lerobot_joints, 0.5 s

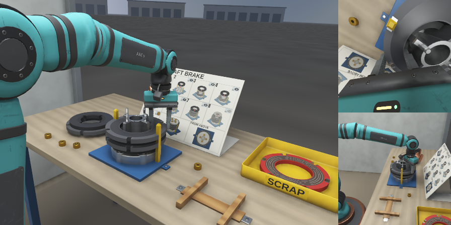R joints 13 4 100 0 76 -33, 675 -140 117, -1 0 -100, -35 94 0, 48. Camera -147 -336 482, 92 18 -35, 21 -98 4
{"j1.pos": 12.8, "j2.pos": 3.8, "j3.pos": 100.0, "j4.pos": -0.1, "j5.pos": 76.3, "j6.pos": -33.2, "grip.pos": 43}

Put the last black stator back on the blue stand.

{"j1.pos": 12.8, "j2.pos": 3.6, "j3.pos": 99.7, "j4.pos": 0.0, "j5.pos": 76.4, "j6.pos": -33.2, "grip.pos": 52}
